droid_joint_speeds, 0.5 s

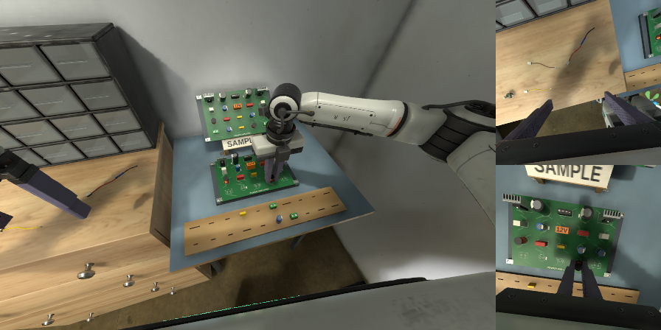R joints 82 34 -86 100 -96 91 58, 457 -133 896, 0 0 -100, 13 -99 0, 16. L joints 89 80 -66 125 -77 109 -133, 330 350 1036, 0 0 -100, 0 -100 0, 128. Torso joints 362. Base. Head -8 49. Camera 147 -11 1328, 65 -9 -75, -14 -99 0

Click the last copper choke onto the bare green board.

[-0.02, 0.00, -0.01, -0.01, -0.02, -0.02, 0.00, 1.00, 0.00, 0.00, 0.00, 0.00, 0.00, 0.00, 0.00, 0.00, 0.000, 0.000, 0.000, 0.000, 0.00, 0.00]
